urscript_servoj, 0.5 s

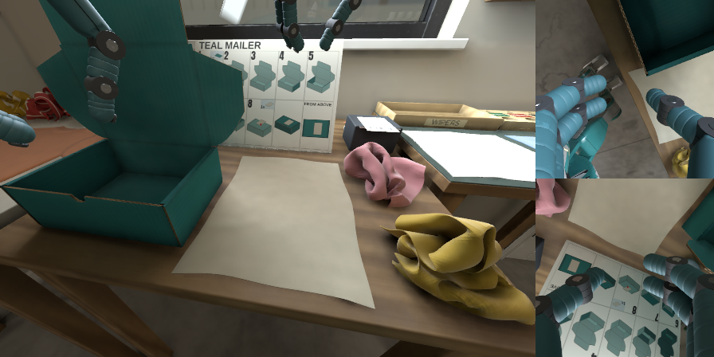R joints 108 50 -70 95 92 -87 -43, 531 -62 258, 18 9 -98, -38 92 1, 36, tips 0 -28 145, 12 25 146, -12 25 146. L joints 84 65 -50 134 -84 102 51, 342 166 205, -1 2 -100, 81 -58 -1, 36, tips 0 29 146, 12 -25 147, -12 -25 147. Torso joints 447. Base. Head 0 35. Camera 193 0 245, 82 0 -57, 0 -100 0
servoj([1.8901, 0.8678, -1.2251, 1.6509, 1.6010, -1.5185, -0.7522]) # right
rq_move(183) # right
set_thumb([0.000, -0.028, 0.145]) # right
set_index([0.012, 0.025, 0.146]) # right
set_middle([-0.012, 0.025, 0.146]) # right
servoj([1.4620, 1.1319, -0.8646, 2.3314, -1.4596, 1.7730, 0.8982]) # left
rq_move(181) # left
set_thumb([0.000, 0.029, 0.146]) # left
set_index([0.012, -0.025, 0.147]) # left
set_middle([-0.012, -0.025, 0.147]) # left
set_torso([0.447])
set_base([0.000, 0.000, 0.0000])
set_head([0.0006, 0.6099])

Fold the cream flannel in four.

servoj([1.7430, 0.7999, -1.2595, 1.5460, 1.4372, -1.3158, -0.9679]) # right
rq_move(186) # right
set_thumb([0.000, -0.026, 0.145]) # right
servoj([1.4383, 0.9697, -0.9798, 2.2883, -1.6165, 1.7409, 1.2697]) # left
rq_move(187) # left
set_thumb([0.000, 0.026, 0.146]) # left
set_head([-0.0008, 0.6084])
